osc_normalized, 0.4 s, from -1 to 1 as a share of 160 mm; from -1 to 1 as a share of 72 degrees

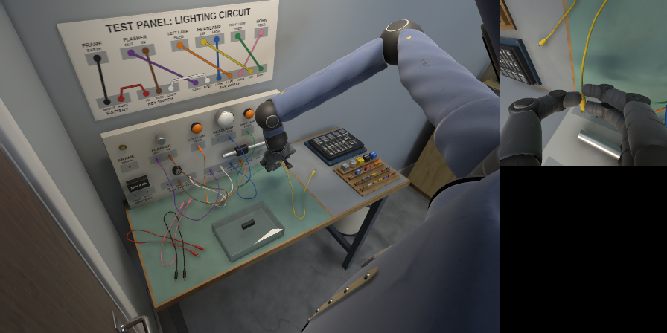R 733 -422 113, 32 -44 -84, 22 90 -38, 2, tips 0 -15 158, 15 6 161, -15 13 160. Base. Camera 110 247 912, 57 -47 -68, -62 -79 3

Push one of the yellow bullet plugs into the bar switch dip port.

[0.400, 0.026, -0.202, -0.031, -0.025, 0.018, 1.00, 0.000, 0.000, 0.000, 0.000, 0.000, 0.000, 0.000, 0.000, 0.000, 0.000, 0.000, 0.000]
